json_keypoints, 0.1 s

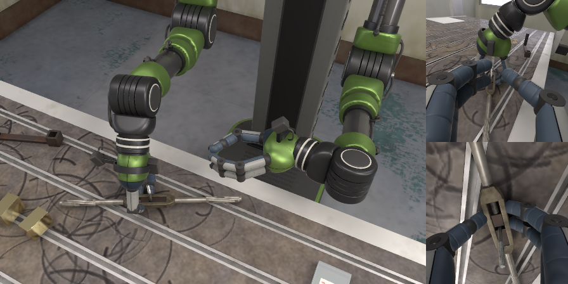R 691 -97 859, 0 -1 -100, -95 -33 0, 22, tips 0 -20 145, 12 17 146, -12 21 145. L 612 38 988, 46 -88 -11, -88 -47 0, 13, tips 0 15 146, 12 -14 147, -12 -15 146. Camera 1023 231 1533, -60 -29 -75, -44 90 0
{"right": {"points": [691.7, -96.2, 979.2, 711.4, -90.0, 859.1, 671.6, -103.7, 859.3], "thumb": [0.0, -20.1, 144.6], "index": [11.5, 17.3, 146.0], "middle": [-11.5, 20.9, 145.4]}, "left": {"points": [556.1, 143.3, 1001.0, 597.3, 30.2, 988.1, 626.2, 45.4, 987.9], "thumb": [0.0, 15.3, 145.9], "index": [11.5, -14.5, 146.9], "middle": [-11.5, -14.5, 146.5]}}

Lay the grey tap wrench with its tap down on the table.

{"right": {"points": [692.0, -96.5, 979.3, 711.7, -90.3, 859.3, 671.6, -104.2, 859.4], "thumb": [0.0, -21.9, 144.7], "index": [11.5, 18.9, 146.0], "middle": [-11.5, 22.4, 145.5]}, "left": {"points": [556.3, 143.2, 1001.0, 597.4, 30.1, 988.1, 626.4, 45.3, 988.0], "thumb": [0.0, 14.9, 145.8], "index": [11.5, -14.3, 147.0], "middle": [-11.5, -14.7, 146.4]}}
